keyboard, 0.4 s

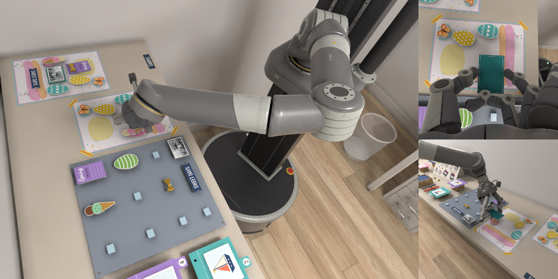R -102 733 600, -21 84 50, 91 -2 42, 54, tips 0 -33 175, 30 126 155, 0 44 178, -30 -25 119. Camera 1631, 14 80 59, 98 -18 0

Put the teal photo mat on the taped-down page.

> a38 f28 w47 x15
